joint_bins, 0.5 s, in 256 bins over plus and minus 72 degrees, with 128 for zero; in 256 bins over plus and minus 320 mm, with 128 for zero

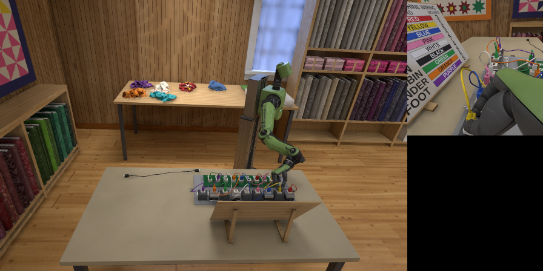R joints 30 63 54 -84 121, 385 -809 920, 31 -52 -80, -80 -60 8, 1, tips 17 34 124, 16 57 125, 6 45 63, -10 43 55. Torso joints 602. Base. Camera 550 -1963 1801, -44 76 -47, 85 53 6

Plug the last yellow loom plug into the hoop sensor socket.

131 128 126 126 128 30 128 119 131 126 139 131 128 128 128 128 128 129 128 128 128 128
